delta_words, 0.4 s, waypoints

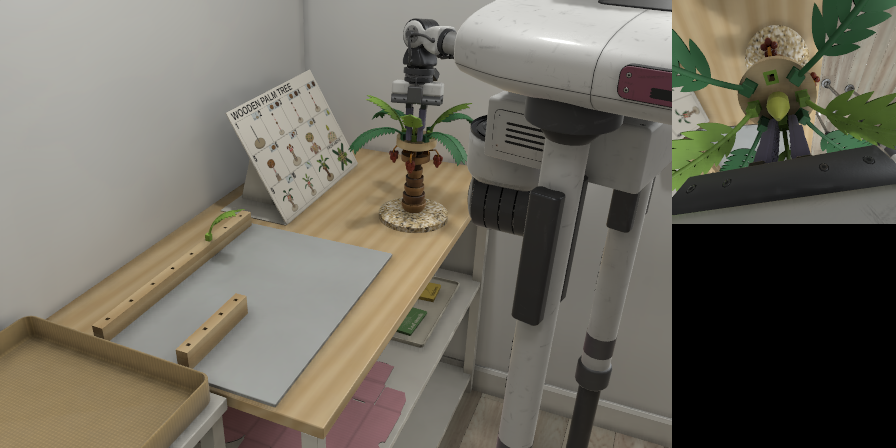R 174 550 1489, -5 98 -19, 96 0 -28, 14. Base. Camera 774, 0 46 89, 100 1 0

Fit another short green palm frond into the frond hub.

R left 1 up 49 away 7 tipaway 0 open 1
